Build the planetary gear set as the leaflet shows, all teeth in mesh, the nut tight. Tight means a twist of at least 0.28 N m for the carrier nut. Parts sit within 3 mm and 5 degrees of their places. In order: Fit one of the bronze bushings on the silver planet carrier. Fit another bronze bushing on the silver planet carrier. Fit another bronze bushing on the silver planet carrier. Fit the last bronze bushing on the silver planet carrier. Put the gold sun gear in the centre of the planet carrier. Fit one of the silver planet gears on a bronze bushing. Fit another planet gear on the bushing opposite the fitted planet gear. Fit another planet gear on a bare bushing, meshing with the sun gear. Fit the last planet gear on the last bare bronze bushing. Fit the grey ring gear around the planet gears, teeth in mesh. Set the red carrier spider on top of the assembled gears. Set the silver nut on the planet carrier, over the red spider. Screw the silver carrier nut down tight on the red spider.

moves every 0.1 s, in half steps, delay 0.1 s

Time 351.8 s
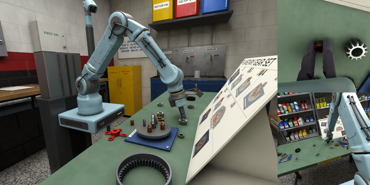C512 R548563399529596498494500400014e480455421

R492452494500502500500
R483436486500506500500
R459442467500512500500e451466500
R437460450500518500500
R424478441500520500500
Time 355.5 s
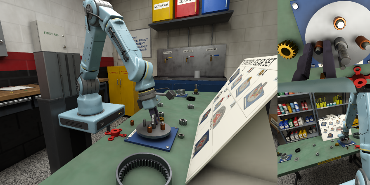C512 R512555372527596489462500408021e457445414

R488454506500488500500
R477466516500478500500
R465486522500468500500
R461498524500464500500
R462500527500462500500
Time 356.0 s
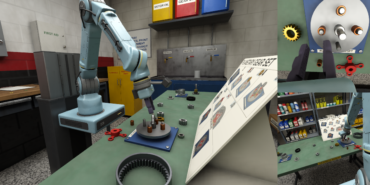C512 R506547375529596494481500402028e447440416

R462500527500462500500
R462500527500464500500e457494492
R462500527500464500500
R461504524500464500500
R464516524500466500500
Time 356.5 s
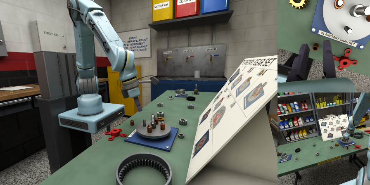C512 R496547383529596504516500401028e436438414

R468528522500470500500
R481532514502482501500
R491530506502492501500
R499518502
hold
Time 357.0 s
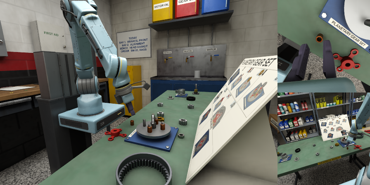C512 R490554387527596510535500406028e434441409

hold
hold
R500508500
R500518500
R501532503
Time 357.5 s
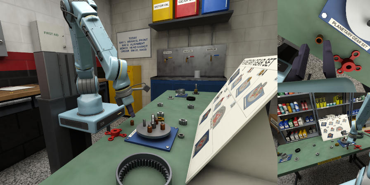C512 R490556387527596510535500406028e435442408

R499540504
R501534503
R499524502
R499512502
hold
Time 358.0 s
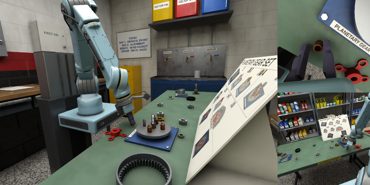C512 R490564388527596510535500406028e438446403

hold
R500498500500500500472
hold
hold
hold
hold
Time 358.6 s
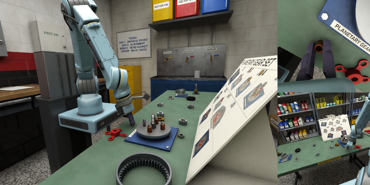C512 R490563388527596510535500406015e438446403

hold
hold
hold
R500488500
R501474498
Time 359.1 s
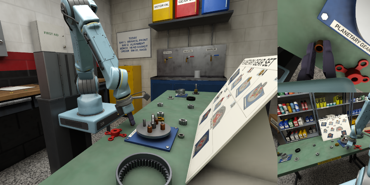C512 R490563388527596510535500406014e438445404

R505450493500506500500
R510436482500512500500e483472542
R517440468500522500500
R524460454500532500500
R530476450500536500500
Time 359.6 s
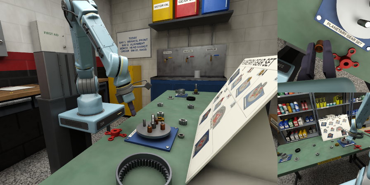C512 R493549382528596507522500403014e436440412

R531484448500536500500
R528488449500534500500
R524492454498530499500
R518498466498522499500
R510506482500514500500
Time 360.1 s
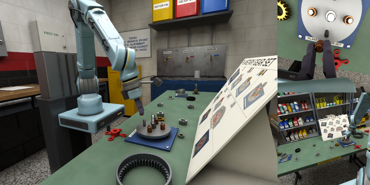C512 R500546369529596497491500400014e443441411

R505506493
hold
hold
hold
R499508502
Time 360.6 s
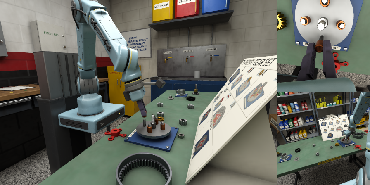C512 R501547367529596496487500401014e444442411

R499514502
R499518502
R500518500
R500524500
R500532500
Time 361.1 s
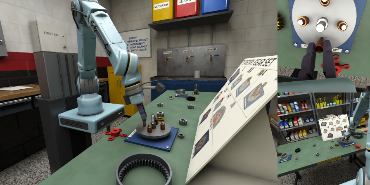C512 R501552368529596496487500401014e446444408

R500528500
R500522500
R500512500
hold
hold
R500504500500500500510
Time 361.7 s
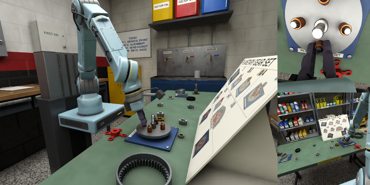C512 R501556368529596496487500401014e447446406

R500504500500500500506
hold
hold
hold
hold
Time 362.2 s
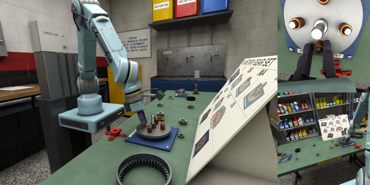C512 R501557368529596496487500401021e447446405

R500486500
R499470497
R502446501e482478526
R507432507500494500537
R523446523500482500500
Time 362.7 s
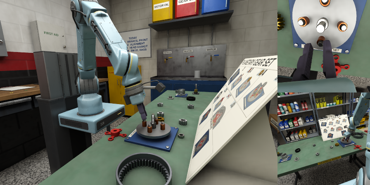C512 R502546368529596497489500401021e444442411

R542468541500472500500
R551488549500466500500
R554498556500462500500
R553508553500462500500
R551516549500464500500
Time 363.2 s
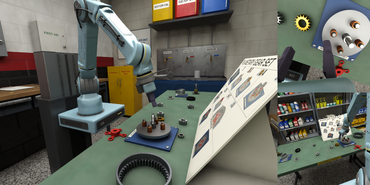C512 R515542381529596506521500402058e448442413

R541536540500472500500
R526552525500484500500e528528470
R513550513500492500500
R502534504
R499516502
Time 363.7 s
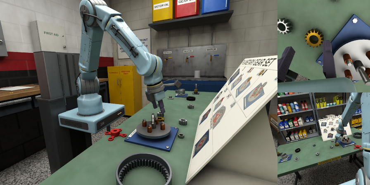C512 R521553388527596510535500406058e455447408

R500506500
hold
hold
R501508498500498500500
R500518500
R502530501
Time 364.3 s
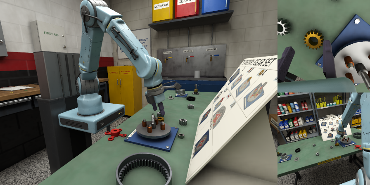C512 R521555388527596510536500407058e456449406

R501538503
R501536503
R499524502
R499510502
hold
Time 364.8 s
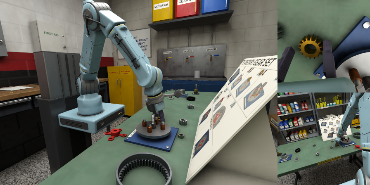C512 R521563388527596510536500407058e459452403

hold
R500500500500498500460
R500500500500500500460
R500500500500500500460
R500500500500500500460
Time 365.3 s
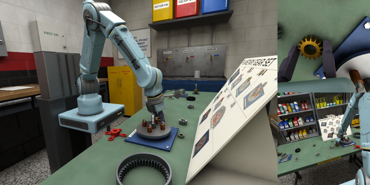C512 R521563389527596510536500407044e459452403

R500500500500500500490
R500500500500500500490
R500500500500500500490
hold
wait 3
R500486500
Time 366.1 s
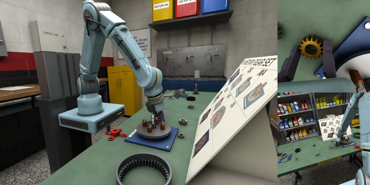C512 R521563389527596511536500407043e459452403

R499470497
R497444493
R495424487e464468524
R484422463500504500500
R476434433500506500500
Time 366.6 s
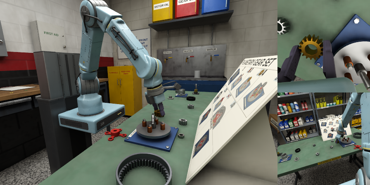C512 R520550386527596510536500407043e452446408

R468448412500508500500
R466460409500508500500
R468474420500506500500
R477486438500506500500
R486502464
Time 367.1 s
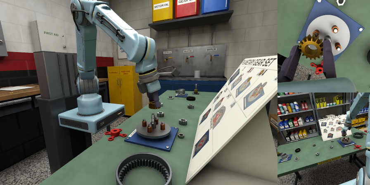C512 R512538364528596509530500404043e445446404

R494516484e495512482
R499516497
R500504500
hold
hold
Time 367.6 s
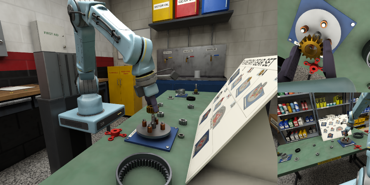C512 R511540361528596508528500404043e445448402

R500510500
R500522500
R500534500
R500542500
R500538500
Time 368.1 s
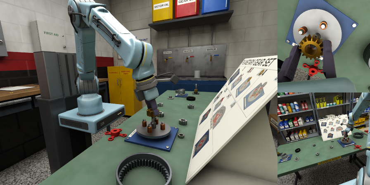C512 R511546361528596508528500404043e446451399

R500528500
R500522500
R500524500
R500524500
R500520500
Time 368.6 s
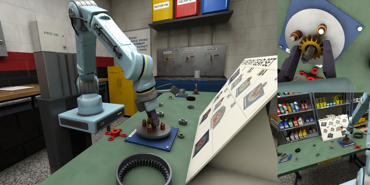C512 R511554361528596508528500404043e448454396

R500510500
R499504502
hold
hold
R500504500500500500510
R500504500500500500505
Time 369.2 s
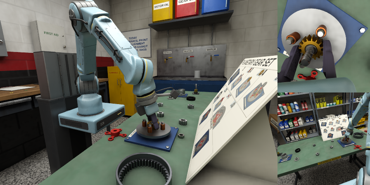C512 R511556361528596508528500404046e449454395

hold
hold
hold
hold
R498488499
R499472497
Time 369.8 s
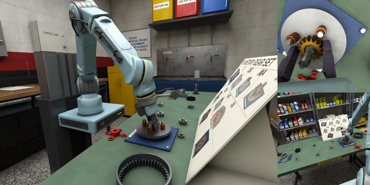C512 R511555361528596508528500404049e448454396

R501448498
R502430504500500500497e484472528
R509434526500496500500
R515450549500490500500
R526474576500484500500
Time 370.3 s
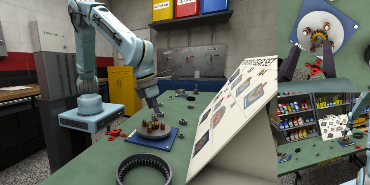C512 R513540366528596509532500405046e445447404

R531490592500480500500
R533500600500480500500
R531500599500480500500e513488531
R532500602500478500500e512490528
R533504598502480501500
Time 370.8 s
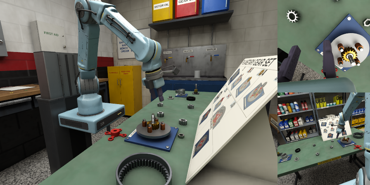C512 R521539393526596514549499413046e449442414

R529518585502482501500
R521534565500486500500
R513552538500492500500
R505558518
R501550506
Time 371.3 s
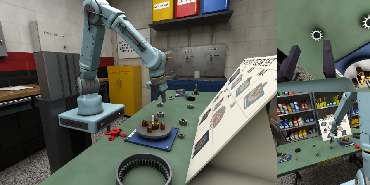C512 R526549408523596517558500419046e457445414

R501534503
R500518500
hold
hold
hold
R501508498
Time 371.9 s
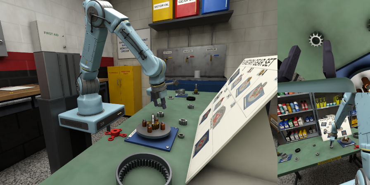C512 R526554408524596517558500419046e459447413

R500518500
R502532501500498500500
R501538503
R499534502
R496524502
